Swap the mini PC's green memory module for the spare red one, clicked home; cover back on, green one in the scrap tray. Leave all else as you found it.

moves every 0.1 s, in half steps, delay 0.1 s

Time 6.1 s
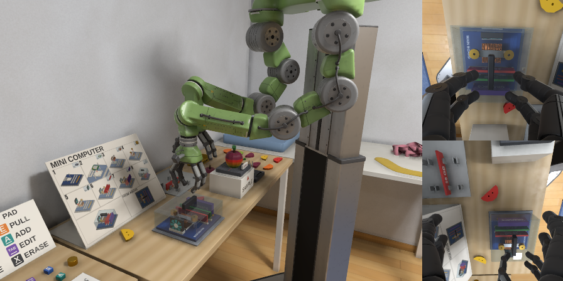C517 R484601546500600500588500452126t518418641i518582642m482582642r482418642e552558578 L482617505500600500412500548049t518537647i518472647m482472647r482528647e557556491

Lt500496499i500508498m500508498r500492498
R504498500 Lt500485495i500525491m500525491r500475491
Lt500497499i500503499m500503499r500497499
Lt500488497i500512496m500512496r500488496
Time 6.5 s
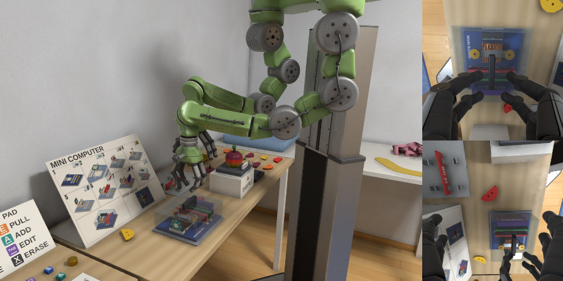C517 R485601546500600500588500452126t518418641i518582642m482582642r482418642e552558578 L482617505500600500412500548027t518525646i518483645m482483645r482517645e558556491

L502522500t500504502i500487504m500487504r500513504
L504562499502500500500t500504502
L506580497
L504566499
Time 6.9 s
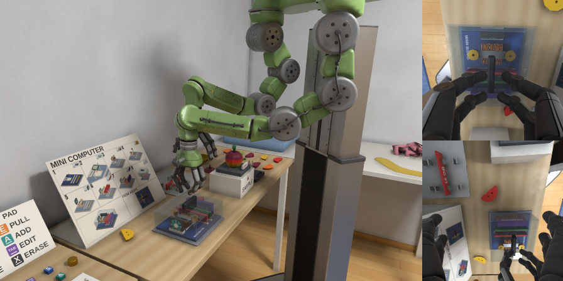C517 R485601546500600500588500452126t518418641i518582642m482582642r482418642e552558578 L482623505500600500412500548025t518522646i518481645m482481645r482519645e558558491

L502538500
L502514500
hold
hold
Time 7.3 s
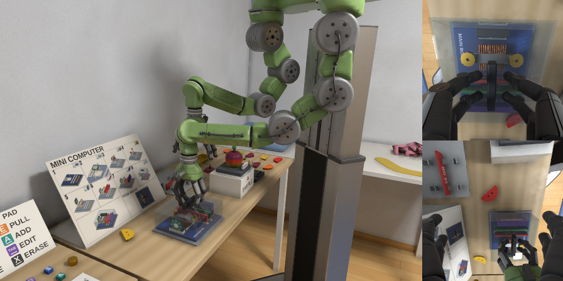C517 R484601546500600500588500452126t518418641i518582642m482582642r482418642e552558578 L482632504500600500412500548031t518524647i518477646m482477646r482523646e557560490

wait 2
Li500499501
L504500499m500499501
Le500516500
hold
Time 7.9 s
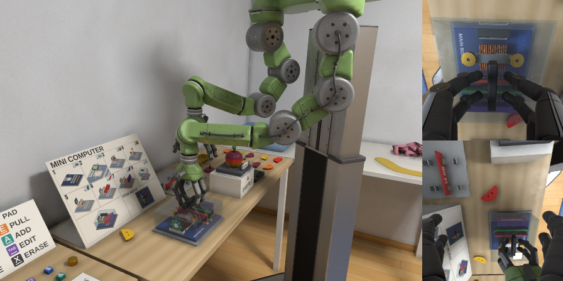C517 R485601546500600500588500452126t518418641i518582642m482582642r482418642e552558578 L482632504500600500412500548031t518524647i518477646m482477646r482523646e558560490

Lm500499500
hold
Lt500495500i500505500m500505500r500496500
Lm500505500
Lt500495500r500496500
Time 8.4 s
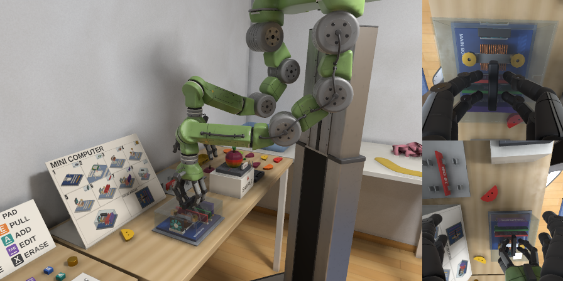C517 R485601546500600500588500452126t518418641i518582642m482582642r482418642e552558578 L483632504500600500412500548027t518521647i518479647m482478647r482522646e558561490

Lt500495500i500505500m500505500r500496500
Lt500495500i500505500m500505500r500496500
Lt500495500i500505500r500496500
Lt500495500i500505500m500505500r500496500
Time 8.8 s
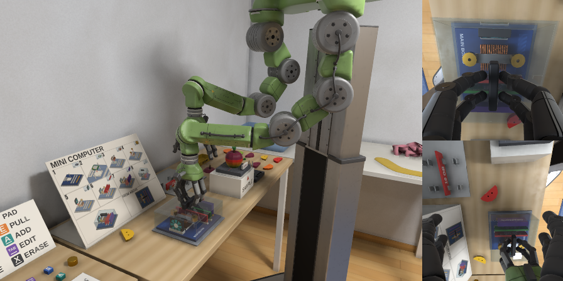C517 R485601546500600500588500452126t518418641i518582642m482582642r482418642e552558578 L483632504500600500412500548015t518515647i518484646m482484646r482517646e558561490

Lt500499500i500505500m500505500r500496500
Lt500501500i500501500m500505500r500496500
L502502500i500499500m500499500r500496501
Lt500492497i500508497m500508497r500492497
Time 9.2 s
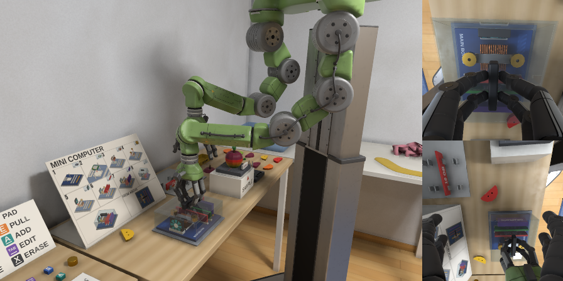C517 R485601546500600500588500452126t518418641i518582642m482582642r482418642e552558578 L483632504500600500412500548013t518515647i518487647m482487647r482515647e558561490

Lt500485494i500518492m500518492r500483492
Lt500482492i500526487m500526487r500476487
hold
L502482500i500524488m500524488
L502452500r500478489
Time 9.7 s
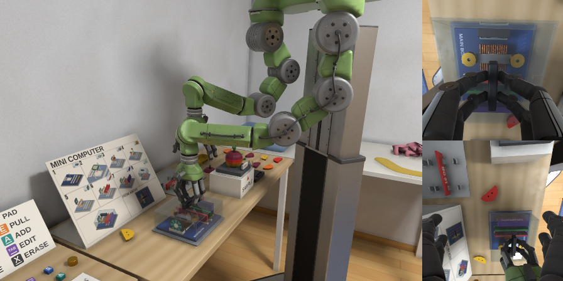C517 R484601546500600500588500452126t518418641i518582642m482582642r482418642e552558578 L482632504500600500412500548008t518512646i518488646m482488646r482512646e558561490

L500424500
L502414500
L496418483
L486432454
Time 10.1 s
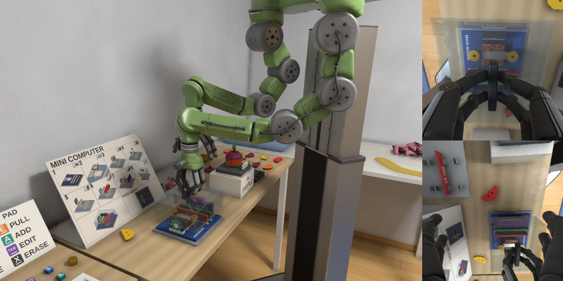C517 R484601546500600500588500452126t518418641i518582642m482582642r482418642e552558578 L483620504500600501412500548008t518512646i518488646m482488646r482512646e559559490

R504516482 L475456422
R508546451 L468476401
R513568427e485522490 L463494391
R514574417 L461502388
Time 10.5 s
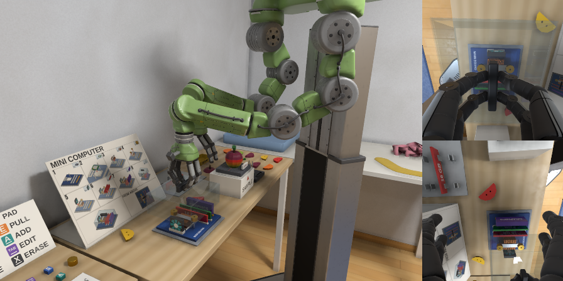C517 R485605542500600500588500452126t518418641i518582642m482582642r482418642e551560577 L478611490500600501412500548008t518512646i518488646m482488646r482512646e555555486

R517572415 L461508390
R516572417 L461512392
R515576429 L462522399
R510586449 L462534403
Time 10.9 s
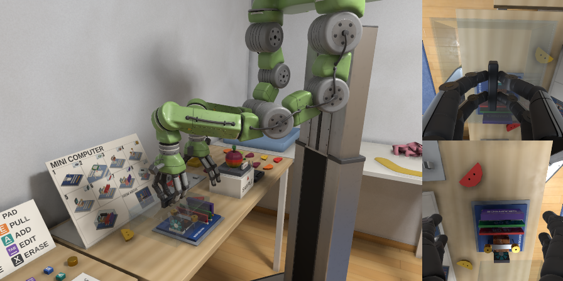C517 R488621524500600501588500452126t518418641i518582642m482582642r482418642e547565573 L469613467500600501412500548008t518512646i518488646m482488646r482512646e545552479

R508570471 L471532428
R505536489 L484514466
R504508499 L499500494
hold
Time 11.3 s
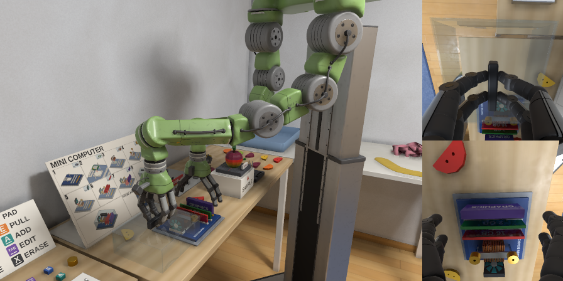C517 R489634516500600501588500452126t518418641i518582642m482582642r482418642e545568571 L463619452501600501412500548008t518512646i518488646m482488646r482512646e537549472

hold
hold
L500498502
R498500502 L498498504
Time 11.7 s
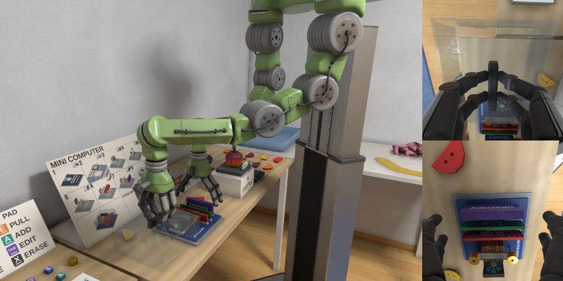C517 R489634517500600500588500452126t518418641i518582642m482582642r482418642e545568571 L463619452500600501412500548008t518512646i518488646m482488646r482512646e538549472

hold
hold
hold
R502524498
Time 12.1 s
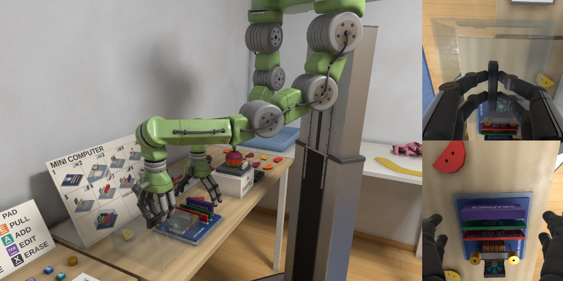C517 R489634517500600500588500452126t518418641i518582642m482582642r482418642e545568571 L463619452500600501412500548008t518512646i518488646m482488646r482512646e537549472

R502548496 L502496500
R502548498
R502530498500500500500
R502514500
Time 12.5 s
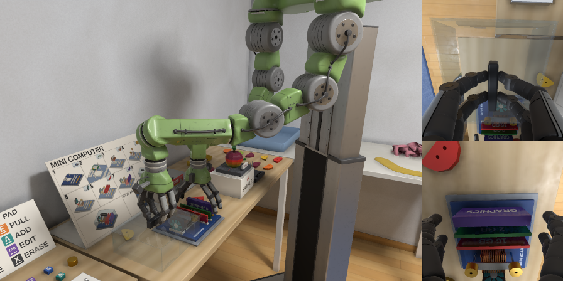C517 R489642516500600500588500452126t518418641i518582642m482582642r482418642e544569570 L463619452500600501412500548008t518512646i518488646m482488646r482512646e537549472

hold
hold
hold
R502500502
